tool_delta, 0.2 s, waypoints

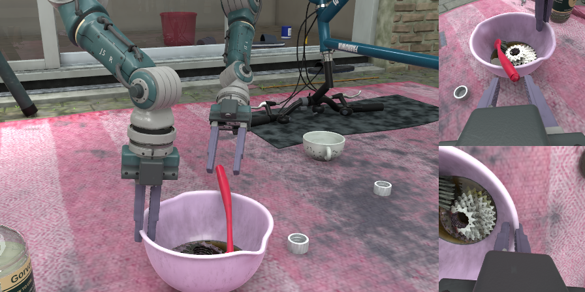R -115 369 615, -11 99 -2, -97 -12 -20, 8. L 8 334 793, -13 58 -80, -99 0 16, 39. Camera 470, 0 35 94, 100 0 0

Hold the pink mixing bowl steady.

R498501501499500499498 L498501493499500501500
